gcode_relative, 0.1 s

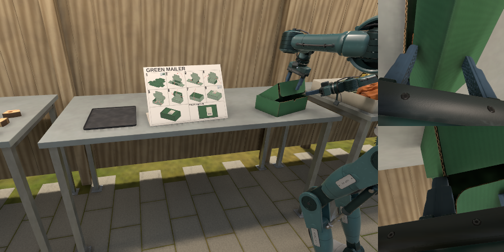R 462 -153 98, 86 32 -40, -35 94 -1, 0. L 504 -46 153, 21 1 -98, 98 0 21, 66. Base. Camera -286 1120 475, 78 -47 -42, -51 -86 1

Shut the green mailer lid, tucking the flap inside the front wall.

T1 G91 G1 X0.0 Y0.0 Z0.0 A0.0 B0.0 C0.0 S0.2
T2 G91 G1 X1.9 Y-0.2 Z-4.8 A-0.1 B-1.1 C0.0 S70.2
